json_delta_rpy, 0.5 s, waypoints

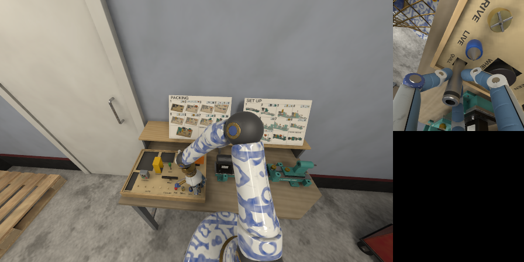R 361 167 85, -3 -27 -96, 100 0 -3, 16, tips 0 -19 146, 12 6 145, -14 7 145. Base. Head 4 42. Camera 24 157 812, 74 5 -67, 7 -100 0

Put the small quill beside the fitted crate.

{"arm": {"position": {"x": -0.5, "y": 0.4, "z": -16.8}, "rotation": {"roll": 0.0, "pitch": 0.0, "yaw": 0.1}, "grip": 0.01, "thumb": {"thumb_x": -0.5, "thumb_y": 17.0, "thumb_z": -8.5}, "index": {"index_x": -7.2, "index_y": -8.9, "index_z": -5.1}, "middle": {"middle_x": 11.0, "middle_y": -11.9, "middle_z": -7.5}}, "base": {"forward": 0.0, "left": 0.2, "turn_left": 0.0}}
